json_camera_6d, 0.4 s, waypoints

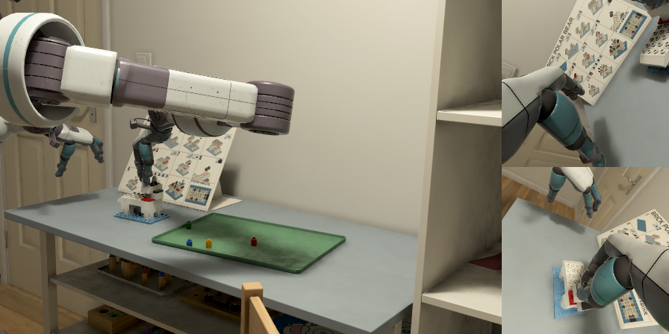R -319 31 1958, -4 97 22, -49 -21 85, 1, tips 23 43 153, 24 74 154, 9 56 78. L -551 -8 2091, -13 76 63, -76 34 -56, 119, tips 22 14 152, 30 -130 154, 6 -130 154. Camera 567, 3 -98 -20
{"right": {"position": [-0.319, 0.031, 1.958], "rotation": [-0.870, 0.077, -0.487, -0.491, -0.209, 0.846], "gripper": 0.001, "thumb": [0.023, 0.043, 0.153], "index": [0.024, 0.074, 0.154], "middle": [0.009, 0.056, 0.078]}, "left": {"position": [-0.551, -0.008, 2.091], "rotation": [0.642, 0.551, -0.533, -0.756, 0.340, -0.560], "gripper": 0.119, "thumb": [0.022, 0.014, 0.152], "index": [0.030, -0.130, 0.154], "middle": [0.006, -0.130, 0.154]}}

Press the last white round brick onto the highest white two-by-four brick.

{"right": {"position": [-0.319, 0.029, 1.960], "rotation": [-0.870, 0.078, -0.486, -0.493, -0.158, 0.856], "gripper": 0.000, "thumb": [0.025, 0.055, 0.150], "index": [0.026, 0.062, 0.151], "middle": [0.009, 0.055, 0.079]}, "left": {"position": [-0.550, -0.008, 2.091], "rotation": [0.642, 0.551, -0.533, -0.756, 0.340, -0.560], "gripper": 0.119, "thumb": [0.022, 0.014, 0.152], "index": [0.030, -0.130, 0.154], "middle": [0.006, -0.130, 0.154]}}
